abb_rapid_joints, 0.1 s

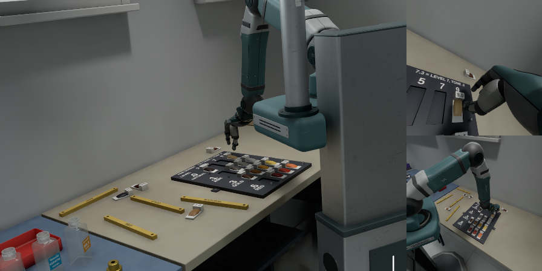R joints -4 58 109 -36 4, 635 62 63, 21 6 -98, 98 2 21, 18, tips 15 24 124, 15 70 126, 6 43 74. Torso joints 799. Base. Camera -978 708 582, 92 -31 -26, -34 -93 -11
MoveAbsJ [-4.4,58.1,109.1,-36.3,4.1], vmax, fine, tool0;
g_MoveTo 17.6;
Set_thumb [15.0,24.0,124.4];
Set_index [15.0,69.8,125.6];
Set_middle [6.3,43.4,73.7];
Set_torso [798.8];
Set_base [0.0,0.0,0.0];

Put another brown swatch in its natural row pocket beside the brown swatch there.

MoveAbsJ [-4.5,63.3,99.3,-35.7,18.9], vmax, fine, tool0;
g_MoveTo 17.7;
Set_thumb [15.2,23.8,124.4];
Set_index [14.8,69.5,125.5];
Set_middle [6.4,43.3,73.7];
Set_base [-0.2,0.0,0.0];
